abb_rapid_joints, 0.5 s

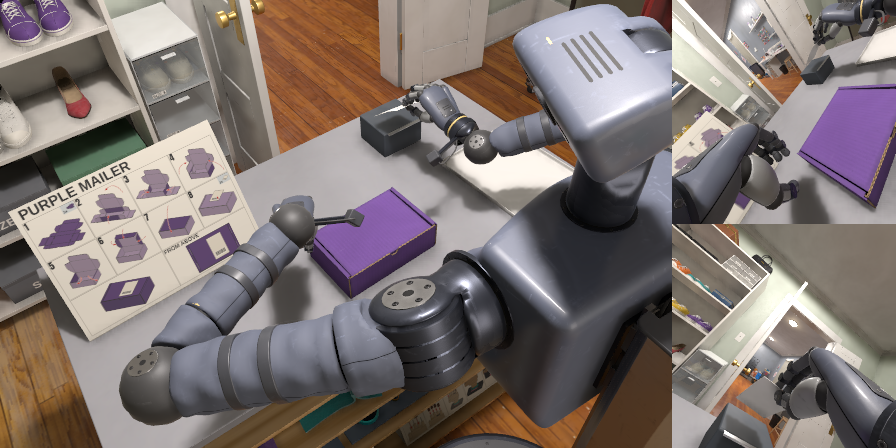R joints 67 45 -99 90 -47 -55 126, 710 -210 174, 87 5 -50, 50 4 87, 0, tips 15 41 123, 21 53 124, 4 52 125, -13 50 121, -27 50 109. L joints 63 63 -77 127 39 -53 50, 501 175 153, 16 -7 -98, -90 41 -17, 36, tips 15 -21 124, 21 -72 126, 4 -72 125, -12 -74 121, -27 -75 110. Torso joints 776. Base. Camera -218 448 988, 62 -29 -73, -50 -86 -8
T_ROB_R: MoveAbsJ [66.6,44.6,-98.7,90.0,-46.7,-55.5,125.7], vmax, fine, tool0;
T_ROB_R: g_MoveTo 0.0;
T_ROB_R: Set_thumb [15.4,41.2,123.2];
T_ROB_R: Set_index [21.4,53.0,124.4];
T_ROB_R: Set_middle [4.1,52.2,124.7];
T_ROB_R: Set_ring [-12.7,50.2,120.8];
T_ROB_R: Set_little [-27.3,50.4,109.0];
T_ROB_L: MoveAbsJ [62.5,63.0,-76.7,126.5,39.0,-53.2,50.3], vmax, fine, tool0;
T_ROB_L: g_MoveTo 36.4;
T_ROB_L: Set_thumb [15.1,-20.8,124.1];
T_ROB_L: Set_index [20.9,-72.1,125.7];
T_ROB_L: Set_middle [4.0,-72.3,125.5];
T_ROB_L: Set_ring [-12.4,-73.5,121.2];
T_ROB_L: Set_little [-27.2,-75.1,109.5];
Set_torso [776.3];
Set_base [0.0,0.0,0.0];

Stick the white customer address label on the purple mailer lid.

T_ROB_R: MoveAbsJ [62.2,42.0,-101.6,107.5,-47.8,-73.7,112.7], vmax, fine, tool0;
T_ROB_R: Set_thumb [16.1,49.1,120.0];
T_ROB_R: Set_index [20.8,49.3,122.8];
T_ROB_R: Set_middle [4.5,49.8,123.4];
T_ROB_R: Set_ring [-12.6,50.1,120.7];
T_ROB_R: Set_little [-27.0,50.8,109.0];
T_ROB_L: MoveAbsJ [62.4,63.0,-76.8,126.5,38.7,-53.2,50.4], vmax, fine, tool0;
T_ROB_L: Set_thumb [15.3,-20.8,124.1];
T_ROB_L: Set_index [21.0,-72.0,125.7];
T_ROB_L: Set_middle [4.1,-72.4,125.5];
T_ROB_L: Set_ring [-12.4,-73.8,121.2];
T_ROB_L: Set_little [-27.2,-74.9,109.5];
Set_torso [777.3];
Set_base [-0.1,0.0,0.0];
